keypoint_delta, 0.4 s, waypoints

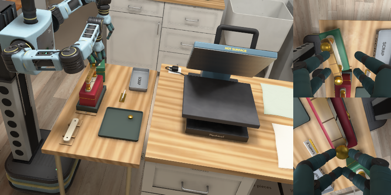R -197 882 1412, 0 100 0, -87 0 49, 18, tips 19 -17 130, 19 17 131, -19 5 126, -19 -5 126. L -182 836 1639, 0 100 0, 99 0 -13, 44, tips 19 30 131, 19 -30 131, -19 -30 131, -19 30 131. Base. Camera 1090, 5 61 79, 100 -9 0

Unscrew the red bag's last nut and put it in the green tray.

R500498501488500505513501491t500520492i499468483m500484490r500516490 L499499499496500502505500501t500500500i500500500m500500500r500501500 B500500500
